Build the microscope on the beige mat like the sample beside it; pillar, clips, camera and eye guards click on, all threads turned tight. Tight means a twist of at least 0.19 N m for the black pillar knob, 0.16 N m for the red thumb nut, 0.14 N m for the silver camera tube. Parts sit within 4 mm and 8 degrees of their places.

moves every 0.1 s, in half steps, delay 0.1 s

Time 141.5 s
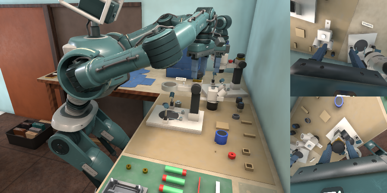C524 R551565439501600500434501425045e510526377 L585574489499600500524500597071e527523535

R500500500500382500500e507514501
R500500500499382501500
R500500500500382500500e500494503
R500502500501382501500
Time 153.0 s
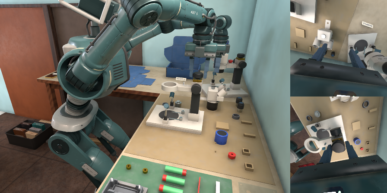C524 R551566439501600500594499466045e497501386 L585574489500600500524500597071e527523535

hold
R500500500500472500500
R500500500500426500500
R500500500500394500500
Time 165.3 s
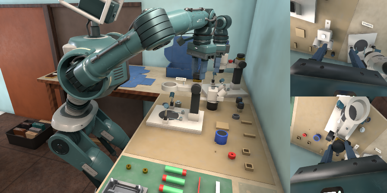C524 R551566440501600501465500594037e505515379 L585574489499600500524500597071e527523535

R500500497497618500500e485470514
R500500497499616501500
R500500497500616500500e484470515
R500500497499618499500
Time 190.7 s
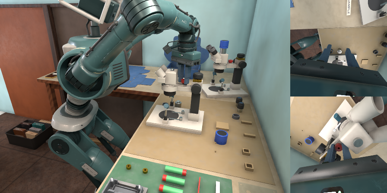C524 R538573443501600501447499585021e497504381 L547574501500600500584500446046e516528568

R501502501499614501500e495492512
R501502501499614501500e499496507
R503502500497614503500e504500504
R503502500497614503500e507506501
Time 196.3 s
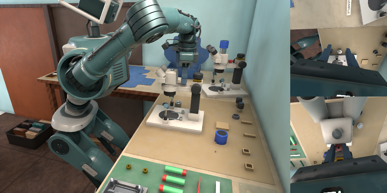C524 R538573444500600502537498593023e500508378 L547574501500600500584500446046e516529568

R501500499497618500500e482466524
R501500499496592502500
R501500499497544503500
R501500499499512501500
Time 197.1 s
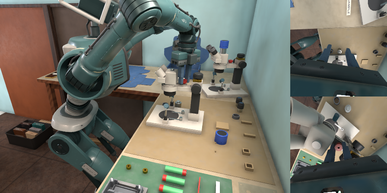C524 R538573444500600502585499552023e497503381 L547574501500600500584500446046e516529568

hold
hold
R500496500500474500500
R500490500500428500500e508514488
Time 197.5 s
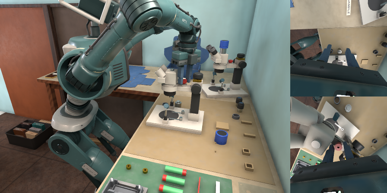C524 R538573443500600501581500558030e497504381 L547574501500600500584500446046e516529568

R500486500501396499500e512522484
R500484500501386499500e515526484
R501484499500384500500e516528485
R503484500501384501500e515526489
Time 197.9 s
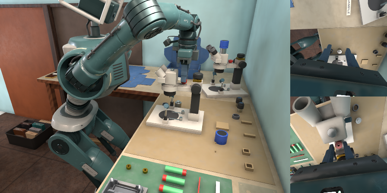C524 R538570443500600501524499597030e499508379 L547574501500600500584500446046e516529568

R504488498503384500500e515526489
R501494499501384499500e515528489
R500498500501384499500
R500500500500384500500e515528495
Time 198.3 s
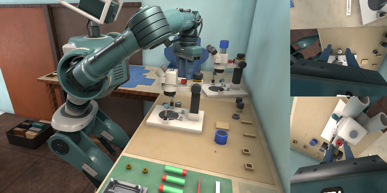C524 R539568443500600501433499574030e504515376 L547574501500600500584500446046e516529568

R500500500500386500500
R500500500501384499500e512524495
R500500500503384500500
R500500500500386500500e513522498
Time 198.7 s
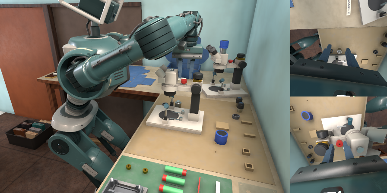C524 R539568443500600501400500497030e507521375 L547573501500600500584500446046e516528568

R499506501501388499500
R496512502501392499500e511526497
R496522502501396501500e508524497
R499526501500400500500
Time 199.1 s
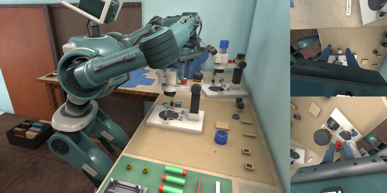C524 R538570443500600501433501426030e509526374 L547574501500600500584500446046e516528568

R500522500501424499470
R500512500501464499500
hold
hold
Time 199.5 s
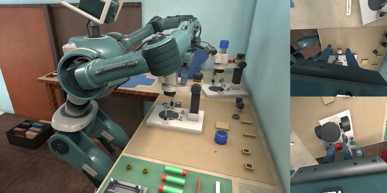C524 R538573443500600501462501407023e510530373 L547574501500600500584500446046e516529568

R500502500499526501500
R500502500499570501500
R500502500499602501500e490478499
R500502500499612501500
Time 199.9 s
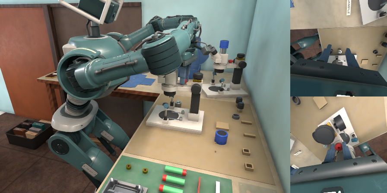C524 R538573443500600502427501432023e509528373 L547574501500600500584500446046e516529568

R500502500497614503500
R500502500497612503500e492476506
R500502500497612503500
R500502500497612503500e491474508
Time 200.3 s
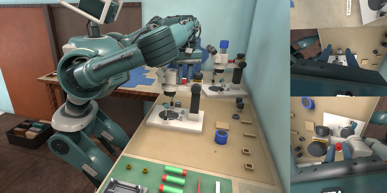C524 R538573443501600502400501509023e507523373 L547574501500600500584500446046e516529568

R500502500497612503500
R500502500497612503500e491474510
R501502501499612504500
R501502501500614503500e489474509
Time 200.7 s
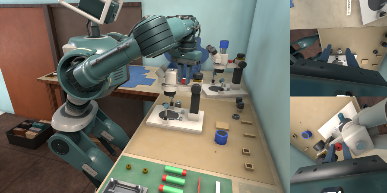C524 R538573443501600501432500574023e505518375 L547574501500600500584500446046e516529568

R503502500499612501500
R503502500499612501500e486472509
R503502500499612501500
R501502499499612501500e484470515
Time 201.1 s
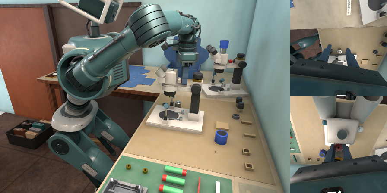C524 R538573444500600501509499600023e502513377 L547573501500600500584500446046e516528568

R501502499497612500500
R501502499497610500500
R501502499497588500500e487474518
R501502499496544502500
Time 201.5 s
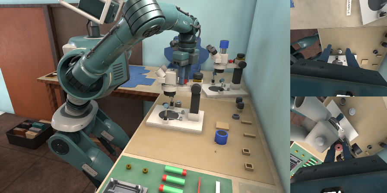C524 R538573444501600502582498557023e498505380 L547574501500600500584500446046e516529568

hold
R501502499499500501500
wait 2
R501502499499500501510
R501502499499498501507
R501502499499498501500
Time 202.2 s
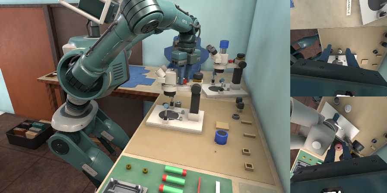C524 R538573444500600502585499552023e498505380 L547574501500600500584500446046e516529568

hold
hold
hold
R500496500500474500500
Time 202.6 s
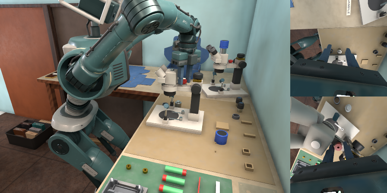C524 R538574443500600501585500553030e498505381 L547574501500600500584500446046e516529568

R500490500500428500500
R499486499500396500500e512522487
R499484499501386499500e512522487
R500482500503384500500e513524488
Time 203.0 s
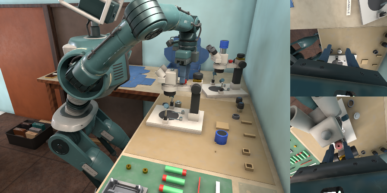C524 R538571443500600501534499594030e500509378 L547573501500600500584500446046e516528568

R504484498501384501500e515526489
R506488500501384499500e515526492
R503494500501384499500e515528492
R501498499500384500500
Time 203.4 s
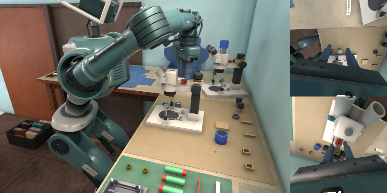C524 R539568443500600501460499592030e503513376 L547574501500600500584500446046e516528568

R500500500500384500500e512524495
R500500500503384500500
R500500500503386500500
R500500500501386499500e513524498
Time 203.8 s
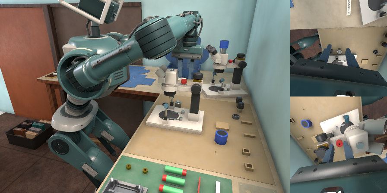C524 R539568443500600502404499529030e506519375 L547574501500600500584500446046e516529568

R500500500501384499500
R497504500501388499500e510522498
R496514502500392500500
R496522502500398500500e510526498
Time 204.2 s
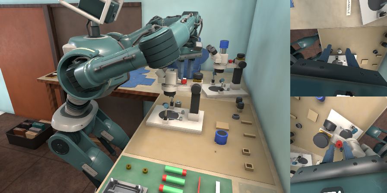C524 R538569443500600501420501440030e509527374 L547574501500600500584500446046e516529568

R497528503503400500500e510528495
R500522500501426499470
R500510500500462500500
hold
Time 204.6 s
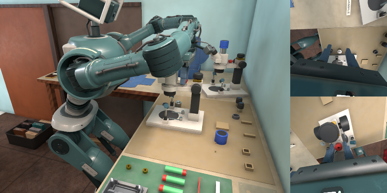C524 R538573443500600501461501408024e510531373 L547574501500600500584500446046e516528568

hold
R500500500500526500500
R500500500500570500500
R500500500499602501500e492480500
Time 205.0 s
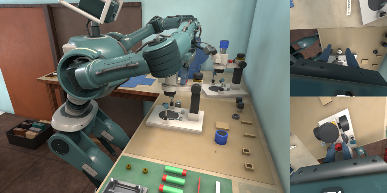C524 R538573443500600502450501414022e511531374 L547574501500600500584500446046e516528568

R500500500497610500500
R500500500496612502500
R500500500497612503500e490474505
R500500500497614503500
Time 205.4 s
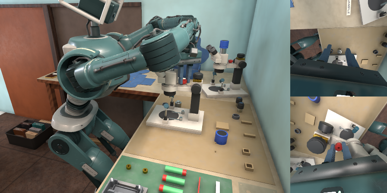C524 R538573443500600502401501488022e508525373 L547574501500600500584500446046e516529568

R500500500497612503500
R500500500499612501500e490474505
R500500500499612501500
R500500500497612503500
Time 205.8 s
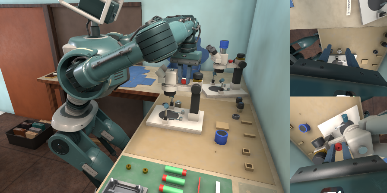C524 R538573443501600501425500566021e506520374 L547573501500600500584500446046e516528568

R500500500500612503500e488474508
R501500499500612503500
R501500499499612501500e486472509
R501500499499612501500
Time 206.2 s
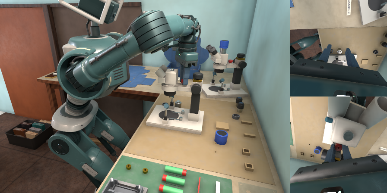C524 R538573443500600501489499599021e504516375 L547574501500600500584500446046e516529568

R501500499499612501500e485470511
R501500499497612500500
R501500499497612500500
R501500499497586500500e487476515
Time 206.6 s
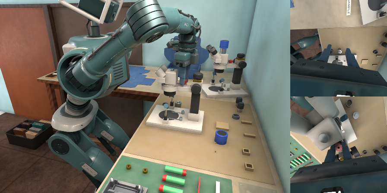C524 R538573444500600502566499575021e501510378 L547574501500600500584500446046e516528568

R501500499497542500500
hold
hold
R501500499497500500510
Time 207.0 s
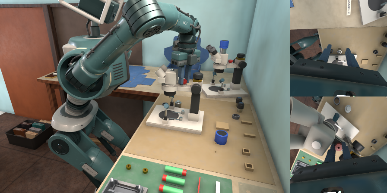C524 R538574444500600502585499553021e499507379 L547574501500600500584500446046e516528568

R501500499497500500508
hold
R499500499499498501500
R499498499499490501500
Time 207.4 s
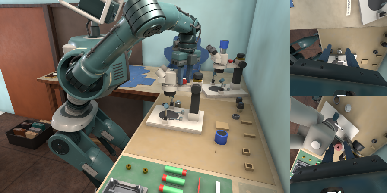C524 R538573443500600501585499553031e499507379 L547574501500600500584500446046e516528568

R500494500500452500500
R500488500501410499500e511520488
R500484500503390500500e511522488
R500484500501384501500e512524489
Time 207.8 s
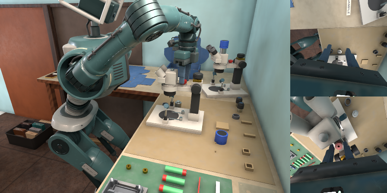C524 R538572443500600501553499585029e500509378 L547574501500600500584500446046e516528568

R503486500500384500500e514526491
R504486498501384499500e515526492
R504490498501384499500e515526492
R501494499503384500500e514526494
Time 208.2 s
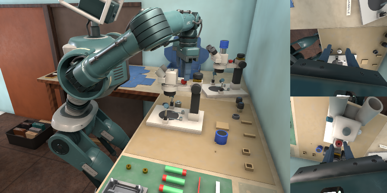C524 R539568443500600501460499592029e504516376 L547573501500600500584500446046e516528568

R500498500501386501500
R500500500500384500500e514526496
R500502500501384499500
R500500500501386499500e511524497
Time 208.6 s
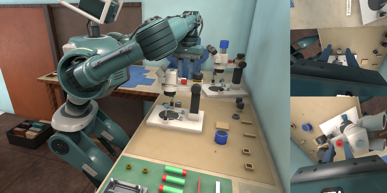C524 R539568443500600501404499529029e507522375 L547573501500600500584500446046e516528568

R500500500501386499500
R499502501501386499500e508520500
R496510502500390500500
R496516502500394500500
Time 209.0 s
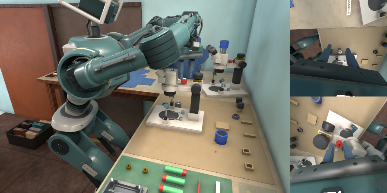C524 R539568443500600501410501457029e509526374 L547574501500600500584500446046e516529568

R497524500501398501500e510528495
R500526500503408500471e507524495
R500518500501444499500
R500506500500480500500
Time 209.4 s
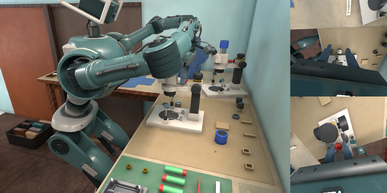C524 R538573443500600502459502409023e511531374 L547574501500600500584500446046e516528568

hold
R499506499500508500500
R499506499499548501500
R499506499499590501500
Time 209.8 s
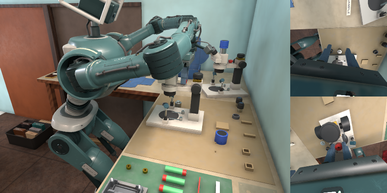C524 R538573443500600502450502413022e511532373 L547574501500600500584500446046e516529568

R499506499499610501500e492478500
R500506500497614503500
R500506500497614503500
R500506500497616503500e493476505
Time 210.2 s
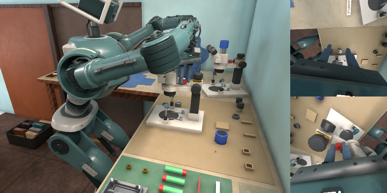C524 R538573443501600502403501477022e509528373 L547574501500600500584500446046e516529568

R500504500499616504500
R500504500499614504500
R500504500499614504500e490476505
R500504500499616501500
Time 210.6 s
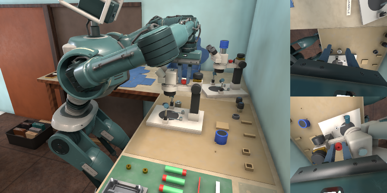C524 R538573443500600501417499556022e507522374 L547574501500600500584500446046e516528568

R501504501499616501500
R503504500499616501500e488474508
R503504500499616501500
R503504500499616501500e486470509
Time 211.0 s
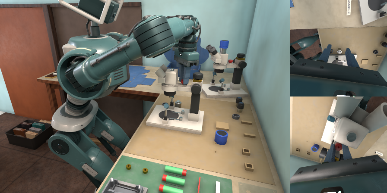C524 R538573443500600501477499597022e505518375 L547574501500600500584500446046e516529568

R501504499497614500500
R501504499497614500500
R501504499497616500500e485470514
R503504497499608501500
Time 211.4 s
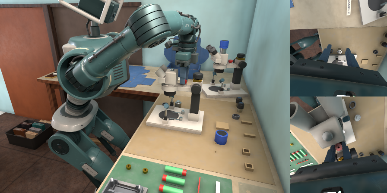C524 R538573444500600502565498576022e501511377 L547574501500600500584500446046e516528568

R503504497499568501500
R503504497499526501500
hold
hold
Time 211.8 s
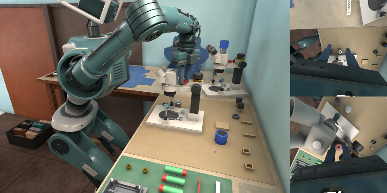C524 R538573444501600502584498554022e500509378 L547574501500600500584500446046e516528568

R503504497499504501510
R501504496499504501507
R501504496499502501500
R500500500
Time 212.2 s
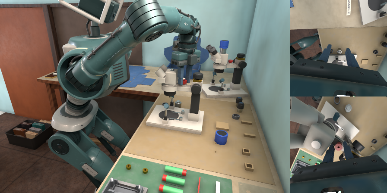C524 R538574443500600501585499553029e500509378 L547574501500600500584500446046e516528568

R499498501499492501500
R500492500500452500500e503506500
R500488500501410499500e507516493
R500484500501390499500e512522489
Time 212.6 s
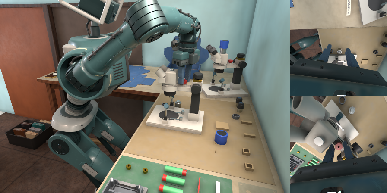C524 R538572443500600501561499579029e501511377 L547574501500600500584500446046e516529568

R501484499500386500500e514524491
R503484500500386500500e514524494
R504486498503384500500e514524494
R504490498503384500500e512524495
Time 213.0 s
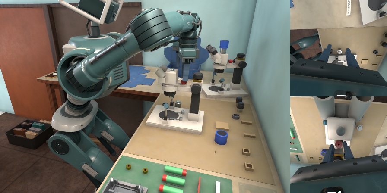C524 R538569443500600501491499600029e503515376 L547574501500600500584500446046e516529568

R501496499501384499500e514526496
R500500500501386499500
R500500500500386500500e513524498
R500500500500384500500
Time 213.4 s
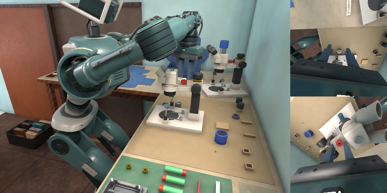C524 R539568443500600501413499549029e507522374 L547574501500600500584500446046e516528568

R499500501501384499500e511522499
R500500500501384499500
R500502500501386499500e508522497
R497510503503390500500
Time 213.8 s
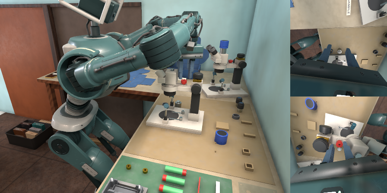C524 R539568443500600502406501466029e509527374 L547574501500600500584500446046e516528568

R496516502500394500500
R497524500500398500500e510528498
R499526501501410499471e505522497
R500518500501444499500
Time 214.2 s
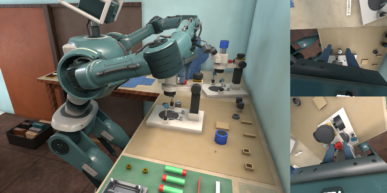C524 R538572443500600501448501415028e511532374 L547574501500600500584500446046e516528568

R500506500500480500500
hold
R500506500500508500500
R500506500499548501500
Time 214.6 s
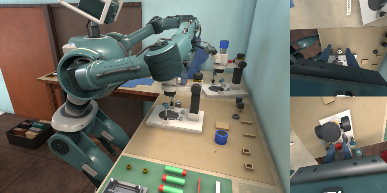C524 R538573443500600502462501407023e511533374 L547574501500600500584500446046e516529568

R500506500499590501500
R499506499499610501500e491480498
R499506499497614503500
R500506500497614503500
